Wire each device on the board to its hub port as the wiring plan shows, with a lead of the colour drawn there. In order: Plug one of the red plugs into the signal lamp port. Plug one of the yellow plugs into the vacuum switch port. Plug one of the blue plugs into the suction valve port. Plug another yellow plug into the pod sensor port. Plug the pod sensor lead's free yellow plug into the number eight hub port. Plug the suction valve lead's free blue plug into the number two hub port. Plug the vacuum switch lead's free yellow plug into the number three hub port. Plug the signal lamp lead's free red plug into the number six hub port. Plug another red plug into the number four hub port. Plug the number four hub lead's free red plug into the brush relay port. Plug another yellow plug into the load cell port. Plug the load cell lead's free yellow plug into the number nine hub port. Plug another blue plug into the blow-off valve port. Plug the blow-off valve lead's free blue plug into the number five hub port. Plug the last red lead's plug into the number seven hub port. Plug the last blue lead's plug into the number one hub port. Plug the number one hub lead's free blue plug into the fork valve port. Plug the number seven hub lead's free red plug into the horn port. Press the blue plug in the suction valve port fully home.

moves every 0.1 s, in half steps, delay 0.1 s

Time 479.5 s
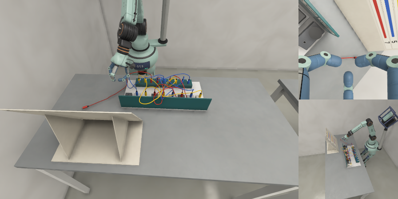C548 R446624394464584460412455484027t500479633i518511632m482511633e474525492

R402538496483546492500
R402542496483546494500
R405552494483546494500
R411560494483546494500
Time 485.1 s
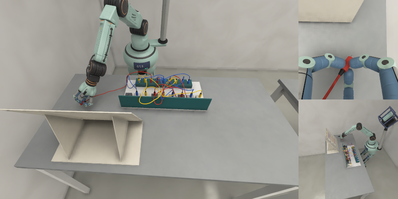C548 R393659385446580475427470562011t500485632i509506635m488508633e452554463

R513456513503494503500
R518444519513482505500i503501504
R522448519523468507500i503501503
R527454518528458511500i502501503
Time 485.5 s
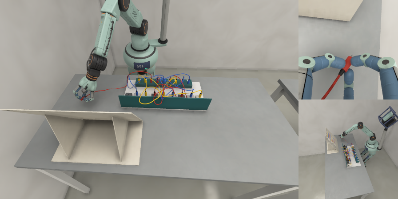C548 R396650388446581475422464552013t500485632i513507639m488508632e455548467

R529460517532454512500i501502503
R531464517534452512500
R529468517535452510500
R527472516535450510500i500499499
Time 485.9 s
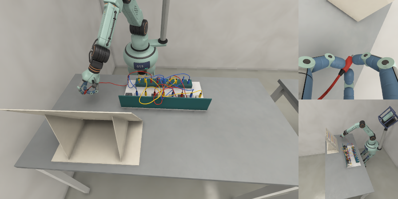C548 R403640392448582476415448507015t500486632i514509642m488508632e459539474

R530476513532450512500
R530480513532450512500i499498498
R530480513535448510500
R530482511533448510500
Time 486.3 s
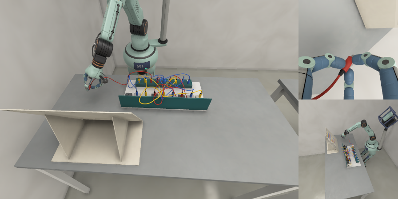C548 R409636395450583477423445467014t500486632i514508641m488508632e462536477

R530486511532450512500
R532486512532448512500
R532488512533448510500
R531490509533448510500
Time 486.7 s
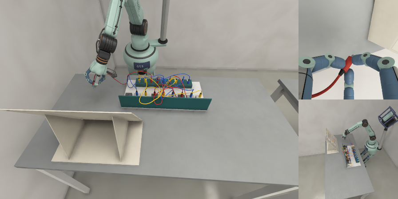C548 R416633397452585478449452429014t500486632i514507640m488508632e465533481

R531490507531448509500
R533492510531446509500
R535492510531446509500
R535494508531446509500
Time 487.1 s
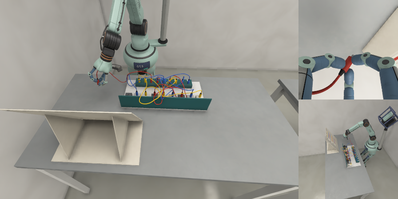C548 R423631400455587479485469406014t500486632i514507640m488508632e467531484

R535496508531446509500
R535498508531446509500
R537498509531444509500
R537502509531444509500
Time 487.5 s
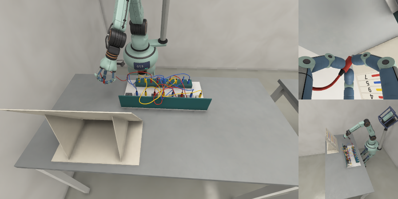C548 R432630402457588481531495405014t500486632i514507640m488508632e470529486

R539506507531444509500
R540510505529444509500
R544518506529446507500
R550536507521460505500
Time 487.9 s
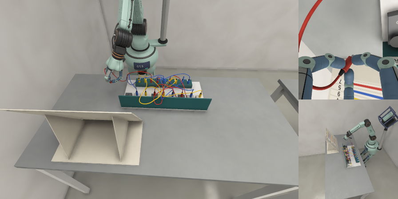C548 R439632403459589482563514424014t500486632i514507640m488508632e472529487

R552552506512476503500
R538560503506488501500
R520560501
R515550499
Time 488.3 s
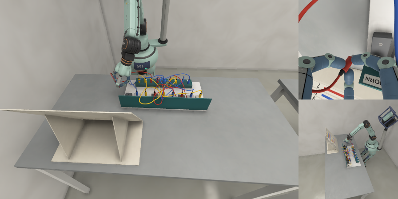C548 R448643404459590483574522437014t500486632i514507640m488508632e475531483

R520538501
R531522499
R542512497
R542504497
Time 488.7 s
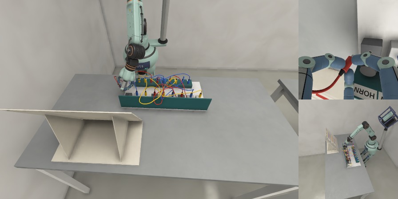C548 R454650404459590483574522437014t500486632i514507640m488508632e477535478

R535502498
R519500498
hold
R500500500
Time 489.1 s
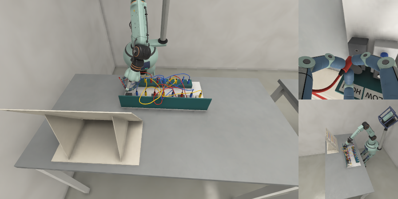C548 R460650403459590483574522437014t500486632i514507640m488508632e480535477

R500500500
R500502500
R499510498492502498500
R497520497486504497500
R499520498488504497500
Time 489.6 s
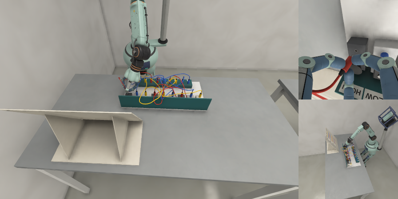C548 R460652403460590480574519435014t500486632i514507640m488508632e479535477

R500516500
R502512500
R502510500
R505506503503500495500
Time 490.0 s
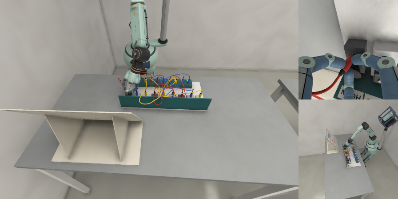C548 R460655403461589478573516434014t500486632i514507640m488508632e479536476

R509502504505500489500
R509500504506500485500i500501501
R507500504508500481500
R504500501509500479500
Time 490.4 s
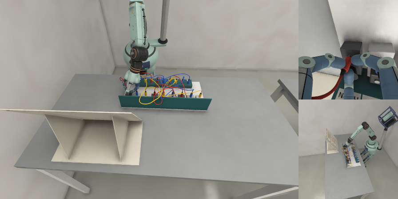C548 R462655404468593481574512434014t500485632i514507641m488508632e478536477

R500500500509500479500
R500500500505500487500
hold
hold
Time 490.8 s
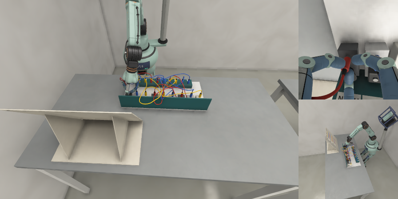C548 R462655404479597485575506434014t500485632i514508641m488509632e476536476

R500502500
R500502500500500498500
R498504500505500495500
R497504497508500492500
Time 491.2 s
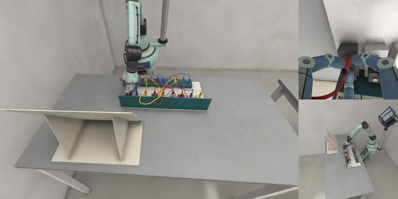C548 R462655404480597486575506434014t500485632i514508641m488509632e475536476

R499506498506500493500
R500510500
R500510500
R500510500
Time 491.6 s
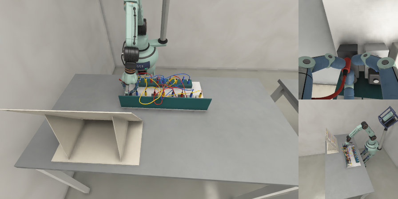C548 R462656404484598489576505435014t500486631i514508641m489508632e474537475

hold
hold
hold
R500502500t500494502i503502492m494501502
R500498500502500499500t500493502m493502502
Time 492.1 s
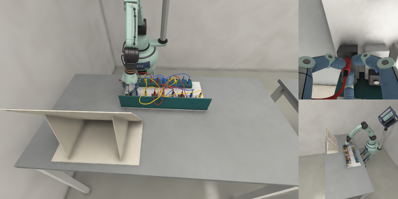C548 R462657404484598489576505435013t500486631i514508641m489508631e474537475

R496490499505502497500t500493502m492502502
R495482497505502495500t500498501m497501501
R494476499506500493500t500501500i501500499m500501500
R494474499508500494500i500500499m502500499
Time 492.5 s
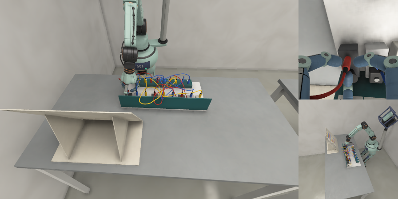C548 R461654404487599492575505434024t500479633i517510633m482510633e473537475

R496482499
R500494498m501499500
hold
hold
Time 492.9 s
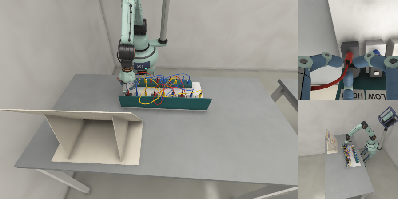C548 R461651403489599495575505434022t500481633i516509632m483510632e473537475

R499498504t500505500i496498501m504497500
R499498506502500500500m505497500
R499498504t500505500i496498500
Rt500504500i495497500m505498500
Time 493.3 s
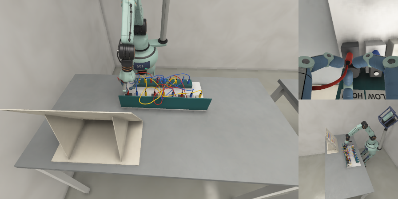C548 R461651404489599496575506434014t500485633i513508633m487507633e473536476

Rt500504500i495497500m505498500
Rt500505500i495497500m505497500
R500502500t500505500i495497500m505497500
R500508498t500505499i495497499m505497499
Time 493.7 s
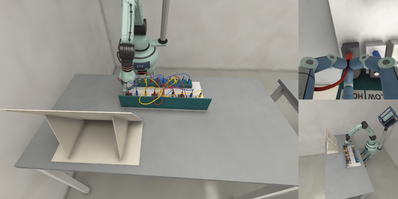C548 R461651404489599496575506434004t500490633i509505633m491505633e473536476

R501514496t500500499i495497499m500499499
R501520496t500504497i495497496m506496496
R500522498t500505497i494497495m507496495
R500522500t500506497m508496495
